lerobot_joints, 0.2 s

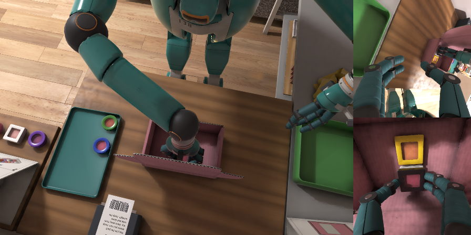R joints 105 28 -91 70 -87 71 156, 556 1 44, 6 1 -100, 4 100 1, 49, tips 0 -33 145, 12 32 146, -12 32 147. L joints 33 60 11 118 -97 94 -32, 457 298 172, 31 -43 -85, 28 -81 52, 34, tips 0 26 146, 12 -25 146, -12 -24 147. Torso joints 443. Base. Camera 751 19 817, -39 -6 -92, -14 99 -1
{"right_j1.pos": 104.8, "right_j2.pos": 28.1, "right_j3.pos": -91.4, "right_j4.pos": 69.9, "right_j5.pos": -87.0, "right_j6.pos": 70.7, "right_j7.pos": 156.1, "right_grip.pos": 39, "right_thumb_x.pos": 0.0, "right_thumb_y.pos": -33.3, "right_thumb_z.pos": 145.2, "right_index_x.pos": 11.5, "right_index_y.pos": 32.4, "right_index_z.pos": 146.5, "right_middle_x.pos": -11.5, "right_middle_y.pos": 32.2, "right_middle_z.pos": 146.5, "left_j1.pos": 32.6, "left_j2.pos": 59.9, "left_j3.pos": 10.7, "left_j4.pos": 117.7, "left_j5.pos": -96.8, "left_j6.pos": 94.4, "left_j7.pos": -32.1, "left_grip.pos": 27, "left_thumb_x.pos": 0.0, "left_thumb_y.pos": 26.5, "left_thumb_z.pos": 145.8, "left_index_x.pos": 11.5, "left_index_y.pos": -24.7, "left_index_z.pos": 146.3, "left_middle_x.pos": -11.5, "left_middle_y.pos": -24.5, "left_middle_z.pos": 146.6, "t1.pos": 443.0, "forward.pos": 0.0, "left.pos": 0.0, "turn_left.pos": 0.0}

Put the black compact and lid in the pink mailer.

{"right_j1.pos": 103.9, "right_j2.pos": 27.6, "right_j3.pos": -92.3, "right_j4.pos": 69.5, "right_j5.pos": -87.5, "right_j6.pos": 69.1, "right_j7.pos": 156.0, "right_grip.pos": 26, "right_thumb_x.pos": 0.0, "right_thumb_y.pos": -18.2, "right_thumb_z.pos": 142.0, "right_index_x.pos": 11.5, "right_index_y.pos": 20.2, "right_index_z.pos": 144.2, "right_middle_x.pos": -11.5, "right_middle_y.pos": 20.0, "right_middle_z.pos": 144.3, "left_j1.pos": 32.4, "left_j2.pos": 59.8, "left_j3.pos": 10.6, "left_j4.pos": 117.6, "left_j5.pos": -96.9, "left_j6.pos": 94.3, "left_j7.pos": -32.2, "left_grip.pos": 27, "left_thumb_x.pos": 0.0, "left_thumb_y.pos": 26.5, "left_thumb_z.pos": 145.8, "left_index_x.pos": 11.5, "left_index_y.pos": -24.0, "left_index_z.pos": 146.4, "left_middle_x.pos": -11.5, "left_middle_y.pos": -24.6, "left_middle_z.pos": 146.3, "t1.pos": 443.6, "forward.pos": 0.0, "left.pos": 0.0, "turn_left.pos": 0.0}
